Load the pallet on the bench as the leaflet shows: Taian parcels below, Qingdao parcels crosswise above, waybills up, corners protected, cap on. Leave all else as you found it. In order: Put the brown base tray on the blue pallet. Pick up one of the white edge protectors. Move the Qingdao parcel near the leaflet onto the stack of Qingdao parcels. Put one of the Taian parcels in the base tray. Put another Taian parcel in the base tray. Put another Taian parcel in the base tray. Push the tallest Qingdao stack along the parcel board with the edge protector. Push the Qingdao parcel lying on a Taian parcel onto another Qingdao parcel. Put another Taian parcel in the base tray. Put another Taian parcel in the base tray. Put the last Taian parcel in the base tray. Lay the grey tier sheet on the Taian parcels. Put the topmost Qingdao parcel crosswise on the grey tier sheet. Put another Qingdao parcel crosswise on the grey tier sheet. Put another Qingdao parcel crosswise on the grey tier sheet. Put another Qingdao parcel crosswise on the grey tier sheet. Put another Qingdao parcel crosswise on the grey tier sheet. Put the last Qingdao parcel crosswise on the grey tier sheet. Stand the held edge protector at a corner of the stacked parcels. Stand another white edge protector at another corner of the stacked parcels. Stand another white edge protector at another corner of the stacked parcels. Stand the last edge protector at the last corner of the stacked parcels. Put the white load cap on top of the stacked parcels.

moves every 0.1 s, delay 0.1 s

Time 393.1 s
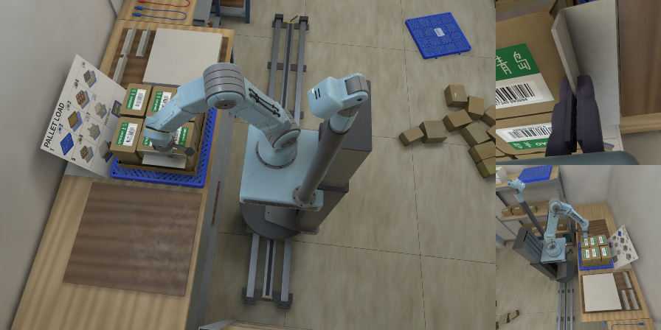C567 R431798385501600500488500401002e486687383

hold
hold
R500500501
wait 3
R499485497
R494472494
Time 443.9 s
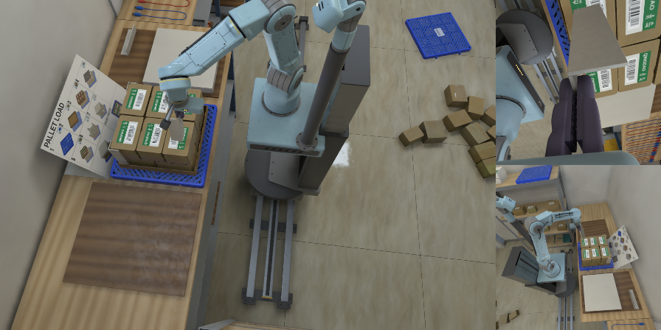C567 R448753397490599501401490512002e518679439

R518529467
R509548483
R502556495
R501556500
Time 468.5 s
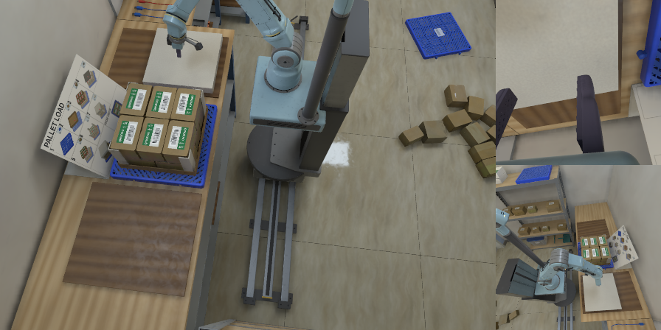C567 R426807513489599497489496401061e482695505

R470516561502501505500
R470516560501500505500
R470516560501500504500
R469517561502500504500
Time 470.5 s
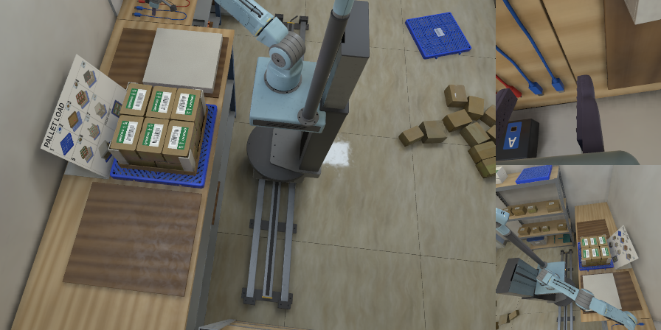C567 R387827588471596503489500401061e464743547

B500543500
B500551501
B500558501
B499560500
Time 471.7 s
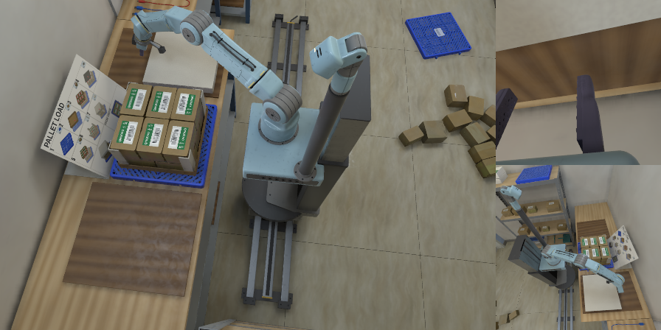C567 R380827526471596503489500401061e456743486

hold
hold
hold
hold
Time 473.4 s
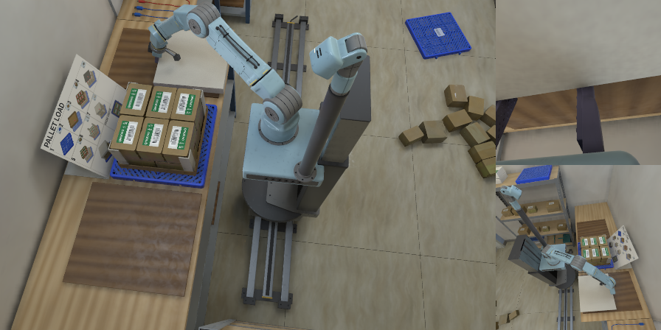C567 R395839526471596503489500401061e463738490

R501500499
hold
R500500500
hold
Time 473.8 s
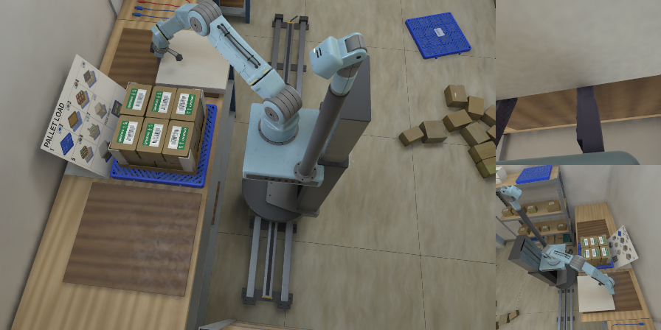C567 R397839526471596503489500401061e464737491

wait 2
R500500501
hold
R501500501
hold
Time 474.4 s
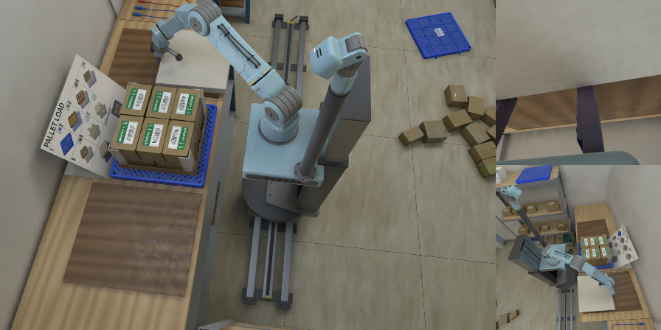C567 R397839526471596503489500401061e464737491

hold
hold
R498484500
R498469501499502500500
R509465501496509502500
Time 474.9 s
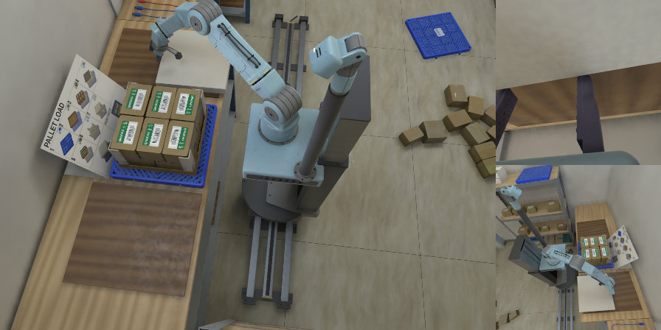C567 R397832526471596503488500401061e465733489

R522472502492516505500
R534478503488522507500
R540485503486526508500
R541488503486527508500
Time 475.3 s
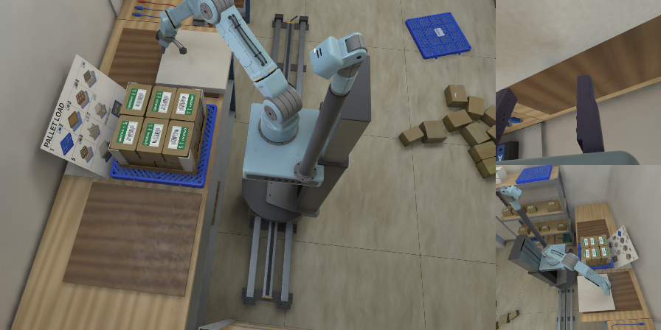C567 R408823527464593499463485408061e475723491

R542488503485527508500
R543487504485527508500
R543487504485528508500
R543487504485528508500
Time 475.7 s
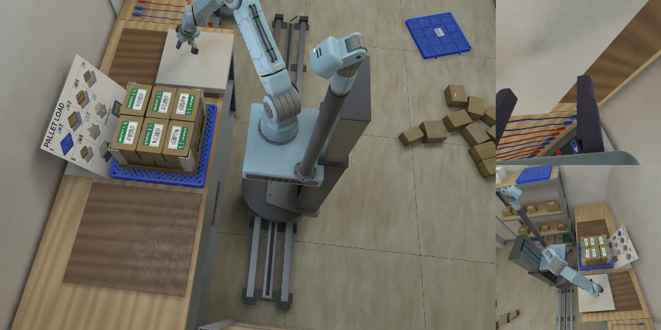C567 R426817529452588497433461437061e494714498

R542488504486527508500
R544489504486526509500e557493509
R545490503486524511500e561497509
R541495502489518512500e564507512
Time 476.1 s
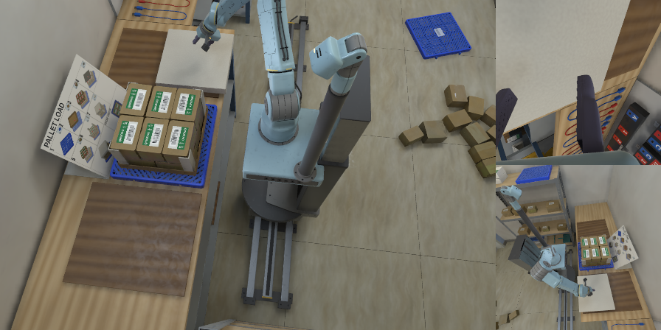C567 R448811530438579502422440483061e525709503

R536499502493513512500e568518515
R533499501494511512500e572527514
R532500500495509512500e579539513
R529502499497505512500
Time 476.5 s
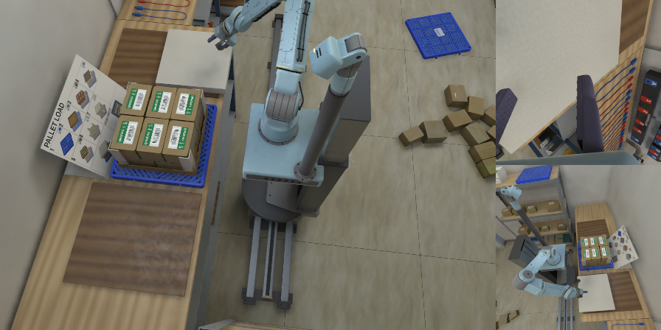C567 R462811530426567507433426502061e556720509

R526503499499503513500
R526503499500502513500
R529504498500502515500
R535508495501501519500e555547481
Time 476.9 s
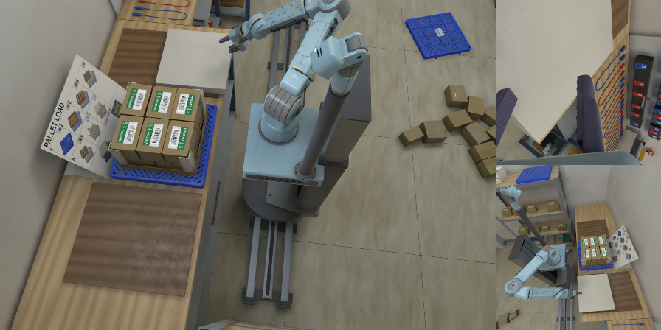C567 R473812530416553509447415505061e581740510

R543513496502501524500e550543476
R538526496503500526500e537548482
R526539497503499526500e522566491
R514543499502500521500
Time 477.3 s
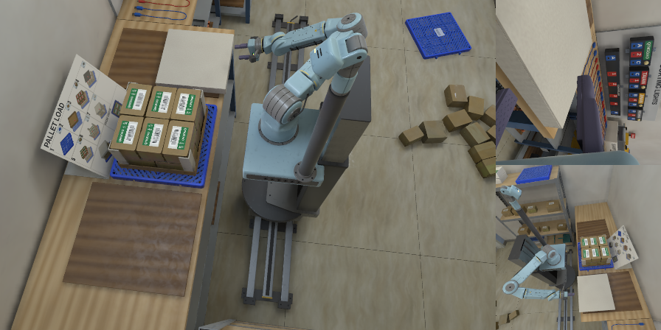C567 R489820528403520511480402502061e602761501

R506539499502500515500
R500525499501500509500
hold
R500501500
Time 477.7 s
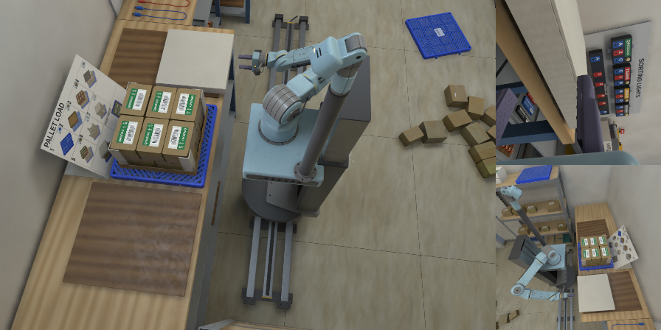C567 R491834528401499511501400500061e605786499

R500500500
R499500500
R492500501
R482500503500499500500
R479501504
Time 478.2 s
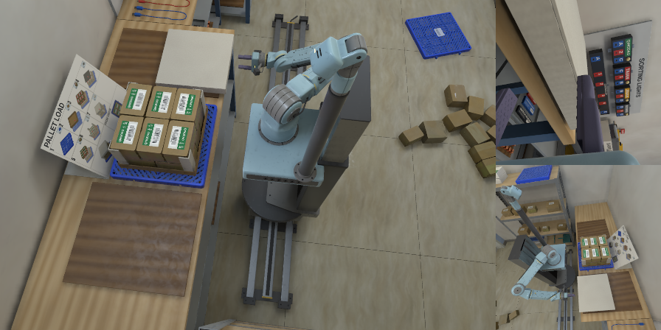C567 R490834528401500511500400500061e604788500

R481501504
R484500502
R486500502
R491502501
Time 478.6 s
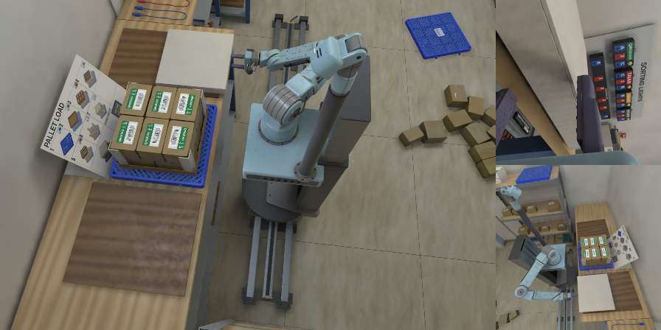C567 R481834530401500510500400500061e599792504

R495503500
R497503500
R497502501
R497502501500499500460
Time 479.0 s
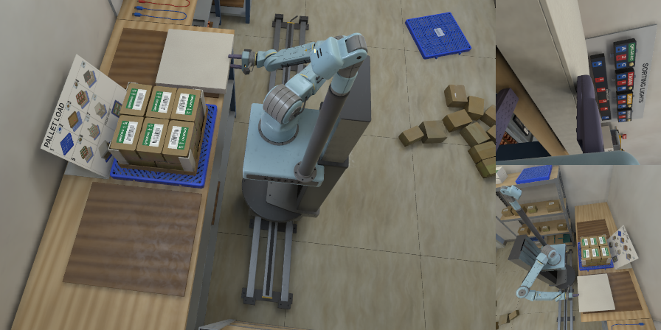C567 R479835530401500510500400500059e597793505

R497501500500499500460
R497501500500500501460
R497500500500500501460
R497500500500500501460
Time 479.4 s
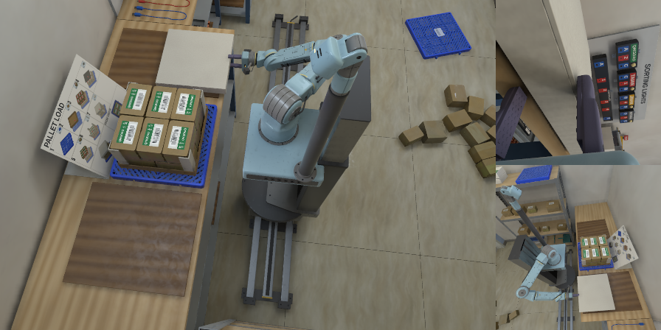C567 R479835530401501510499400500047e597793505

R497500500500500501490
R498500500500500501490
R497499500500500501490
hold
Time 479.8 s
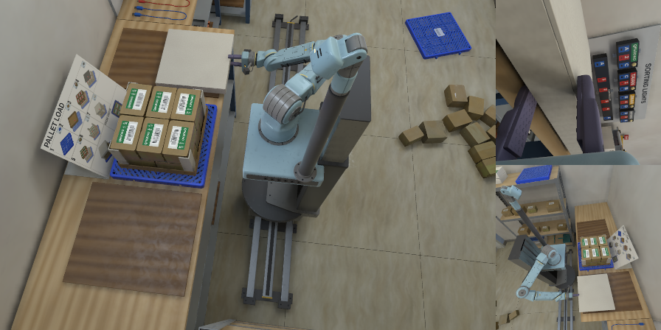C567 R479835530401502510498400501039e597793505

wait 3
R498492500
R498485500
R498481500
R500483500
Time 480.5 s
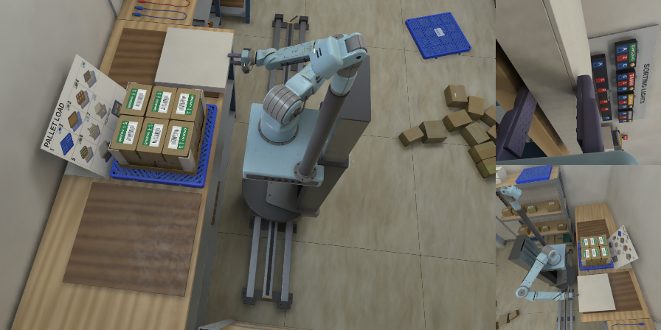C567 R478832530401501510499400501039e597791505

R500489500
hold
R500500500500500501500
hold
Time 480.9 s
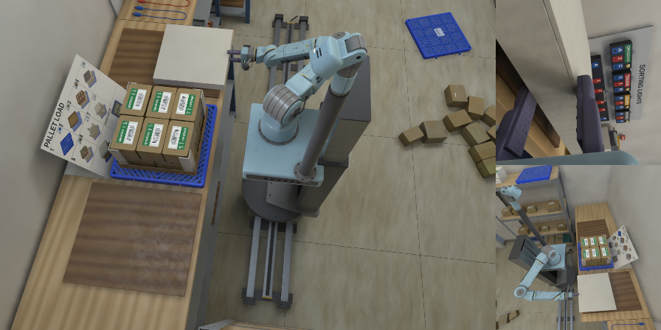C567 R478827530401501510499400501039e598789505

R500497500500499501500
R500481502500498501500
R499464503500497500500
R499454503500496500500
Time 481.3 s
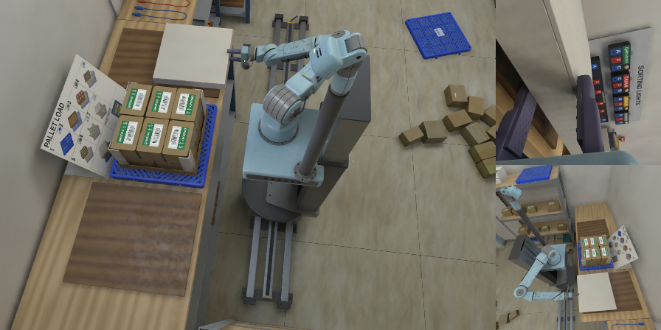C567 R478824530400500509500400501039e598785506

R499451504500495500500
R499451504500495501500
R498450503500495501500
R495451502501494500500
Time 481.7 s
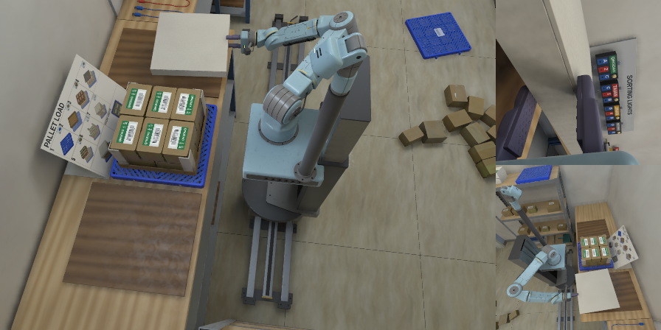C567 R478801532400501501499400501039e594757507

R491451500501491500500
R486459496500487500500
R482467492500483500500
R480476490500482500500
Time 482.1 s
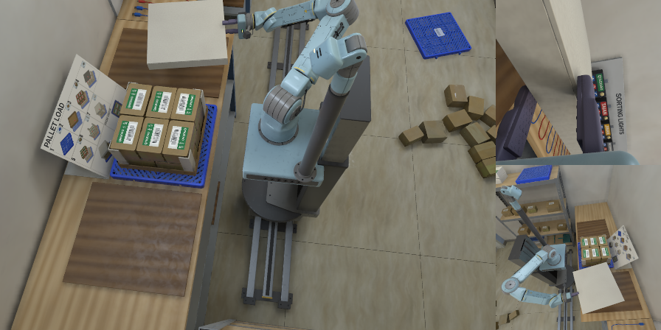C567 R474784531401502488498400500039e586740506

R479483489500482499500
R479489488500483499500
R478492488500483499500
R478493487500483500500
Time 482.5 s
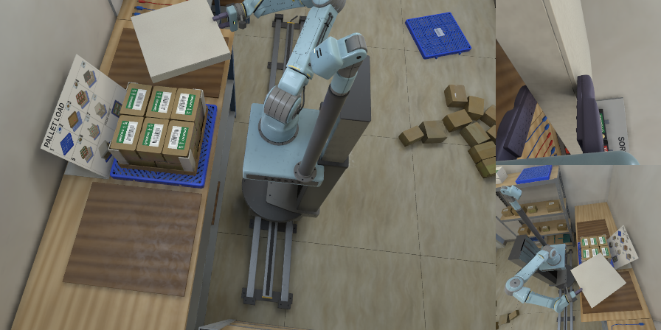C567 R465775526408504461496400499039e572732510

R477494484500482500500
R476495481500482499500
R475496479500482499500
R473497474500482500500
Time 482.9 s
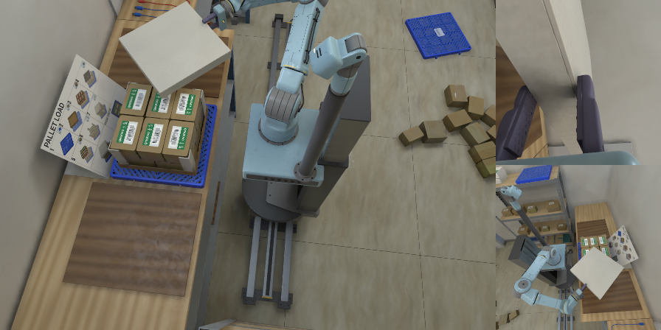C567 R455773520422505438495400498039e558733516

R472499470499483500500
R470501464499484499500
R468503459500484499500
R467504456500485499500
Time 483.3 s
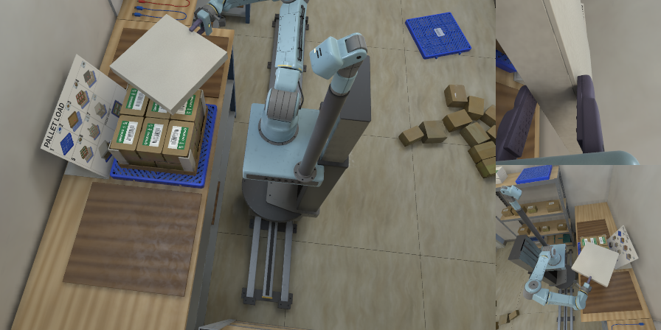C567 R441773504444506417494400496039e537735520

R469505455500485499500
R469505455499486499500
R469506456499486499500
R469506455500486499500
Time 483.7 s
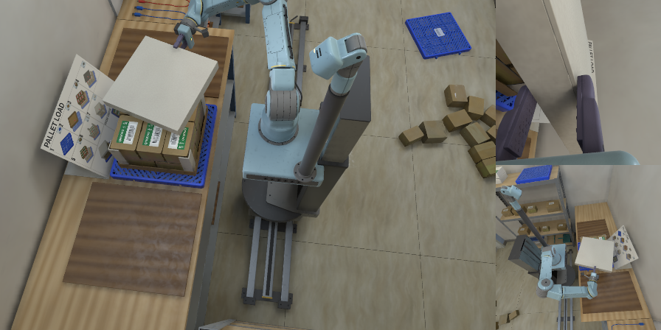C567 R429775487462507408494400495039e522737521

R469505455500486500500
R471504458500487500500e453514491
R474504464499489499500
R485503479499494499500
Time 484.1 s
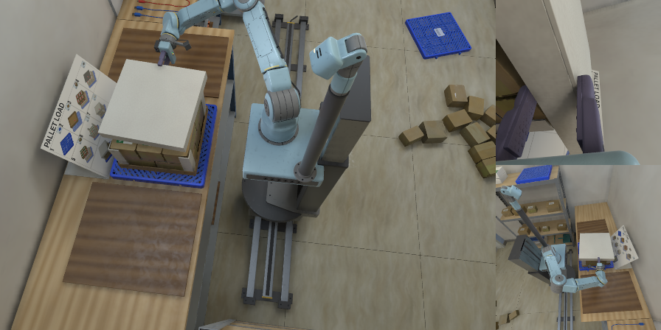C567 R416777467482508402494400493039e500742517

R495501493
R501499501500500500500
hold
R500500500
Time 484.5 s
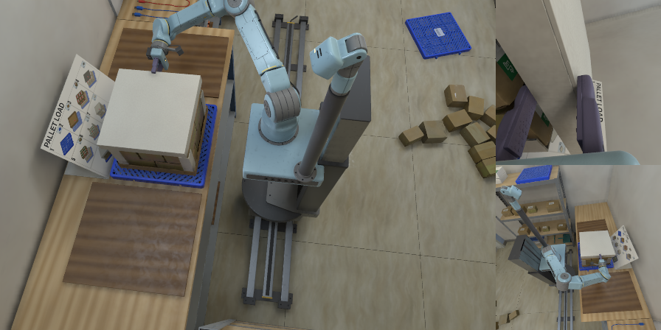C567 R412778462488508401494400493039e494743515

R500504501499499500500
R499508501498499501500
R498511501
R500511500499499500500
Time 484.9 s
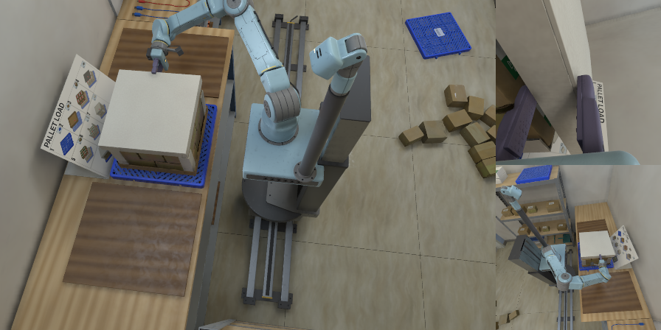C567 R412780462489507401494400494039e493745515

R500510500
R500509500
R500506500
hold
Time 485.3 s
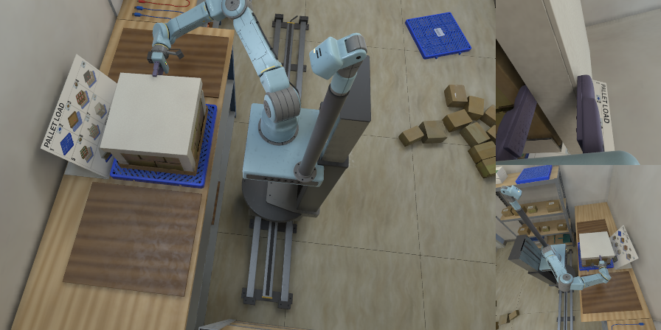C567 R412784462490506401494400494039e491749516

R502501501
R504500502
R505500503
R504501503
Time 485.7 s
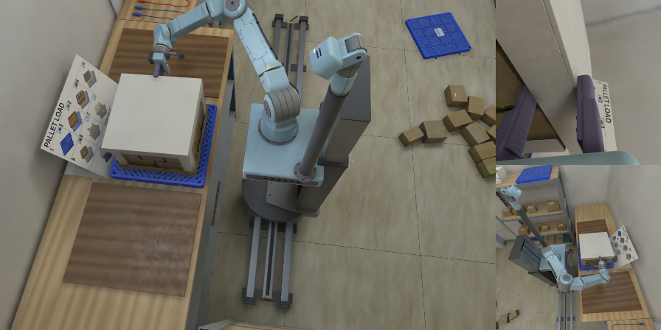C567 R412785463490506401494400494039e492749516

R503504502499500501500
R501507501
R500509500498500502500
R500509500
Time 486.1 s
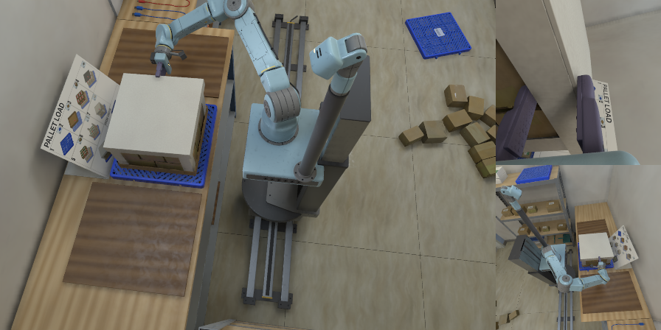C567 R414787464490506401495400495039e493751517

R501510501499501502500
R501511501
R500513500501500502500
R499513499
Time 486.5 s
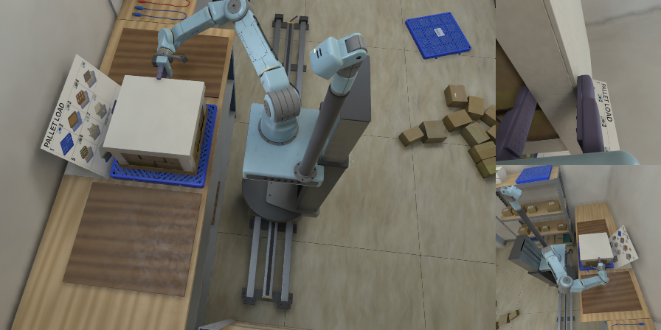C567 R414791464489501401497400500039e493756519

R499513500503500502500
R500512500503500502500
R500509500
R499505500503500501511
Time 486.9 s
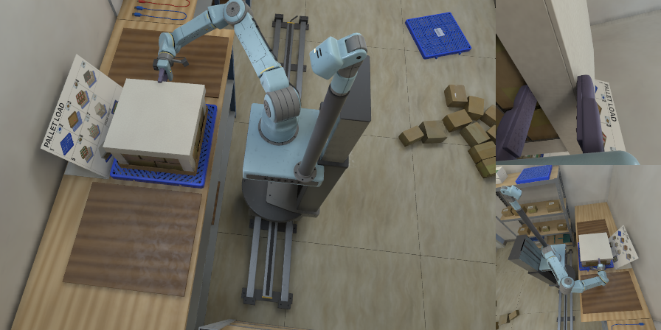C567 R414796464490499401499400501039e492760519

hold
R500502500503501501500
hold
hold
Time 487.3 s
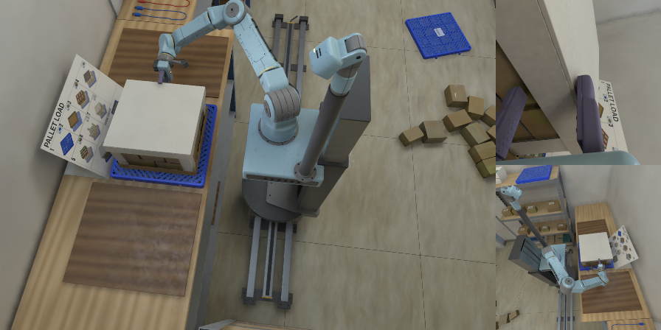C567 R414797464489501401500400499051e492761519

hold
hold
R500497506
R501493512501500500522
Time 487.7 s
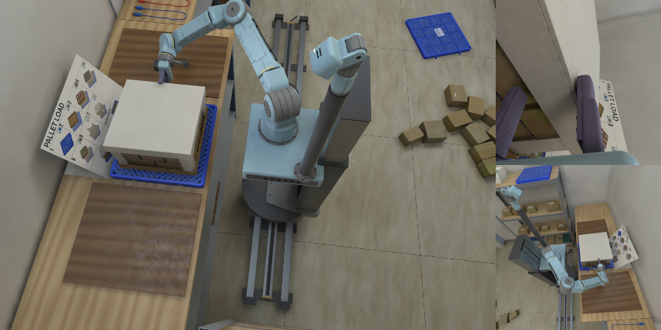C567 R414797464489502401500400498051e492760519

R502488520503500500500
R503483524506500499500
R503473522512500498500
R502464517516500498500
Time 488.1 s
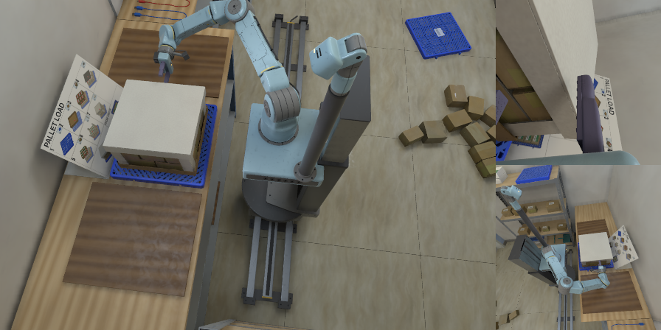C567 R414792472489507401499400493072e494755519

R502463514516500498500
R502471512513500498500
R500483507508500499500
R500494502
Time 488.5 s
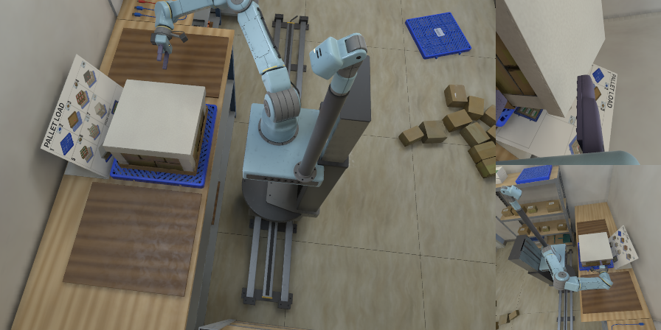C567 R415778478489529405496404471072e497737514

hold
hold
R500513495492500501480
R501527491484499502500
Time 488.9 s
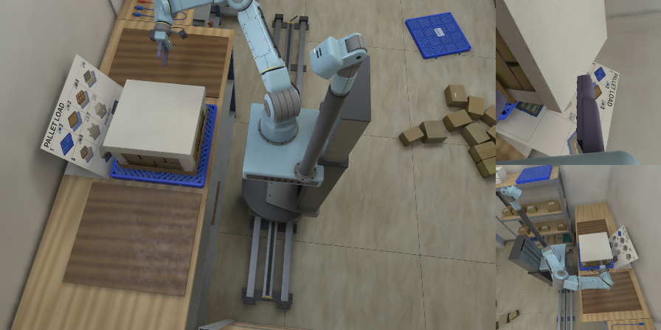C567 R415777479489530405496405470072e497738514

R502534491480499502500e499553519
R502533490480500502500
R502533490481500502500
R501528491483500502500
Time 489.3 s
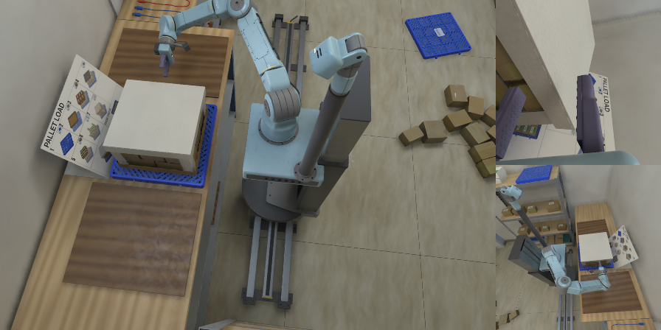C567 R416789475490505401499400495052e496755520

R501516495490500502500
R501506499
R500500500500500500500
R500500500
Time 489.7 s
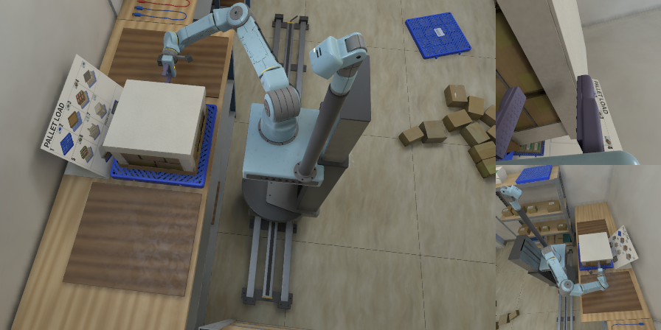C567 R417797472490489401502401511052e495768522

R500500499
R500500493
R499499486
R498499484
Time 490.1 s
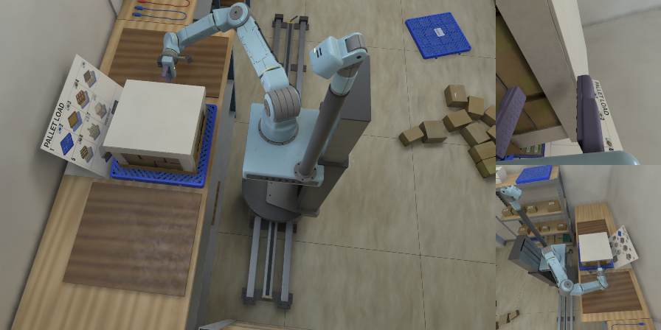C567 R416797470490489401501401511052e495768521

R499500486
R499501490
R499502494
R499501497
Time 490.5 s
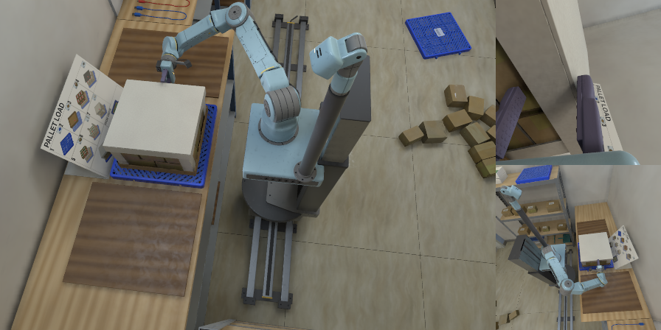C567 R416797465490489401501401511052e494767521

R500501498
hold
hold
R500500500500500500460
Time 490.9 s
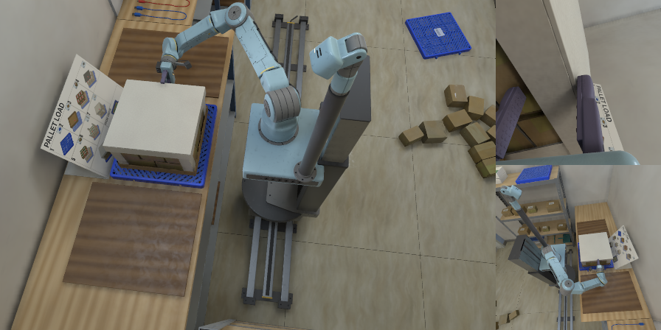C567 R416797464490489401501401511052e494767521

R500500500500500500460
R500500500500500500460
R500500500500500500460
hold
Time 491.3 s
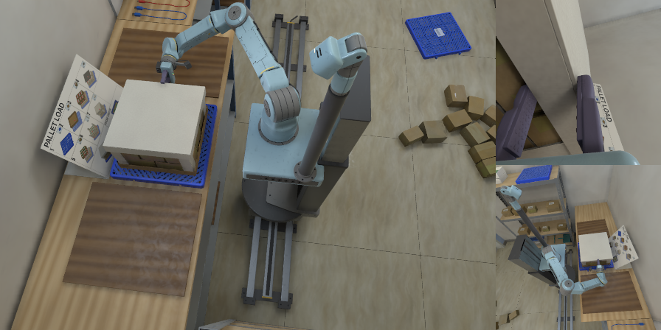C567 R416797464490489401501401511039e494767521

hold
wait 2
R500499500499500500500
R499499500
R499499500498501500500
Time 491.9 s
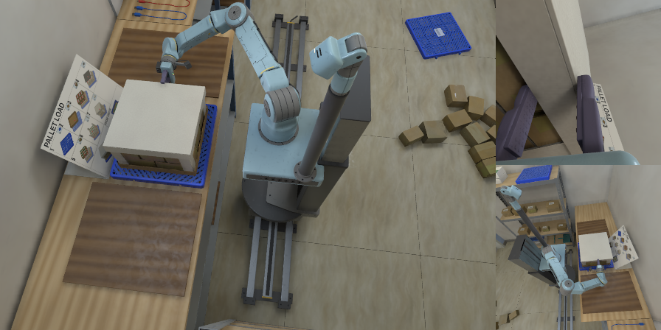C567 R416797464490489401501401511039e494767521

hold
R500499500498500500500
hold
hold
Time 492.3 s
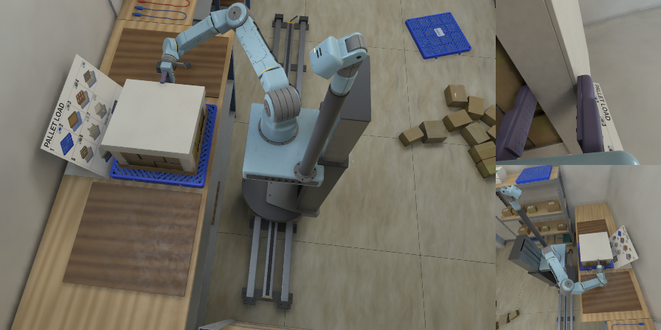C567 R416797464489486402501401514039e494768521

hold
R500500500501500500500
R500500499503500500500
R500500499503500500500
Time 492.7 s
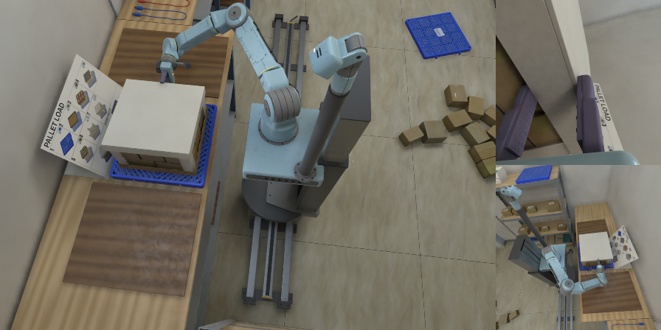C567 R415797464489488401501401512039e494768521

R500500499503500500500
R500500499503500500500
R500499499503500499500
R500500500503500499500
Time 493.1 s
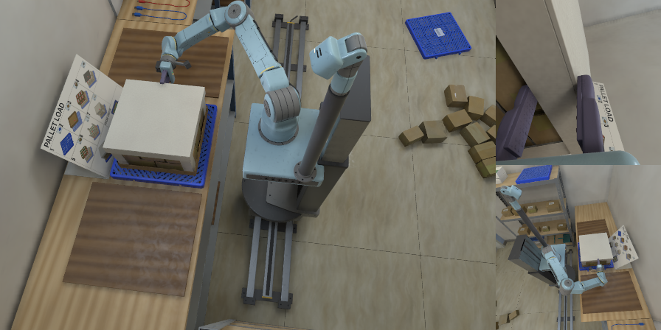C567 R416797464489493401501400507039e494764520

R500500500503500500500
R500500500502500500500
R500500500502500499500
hold
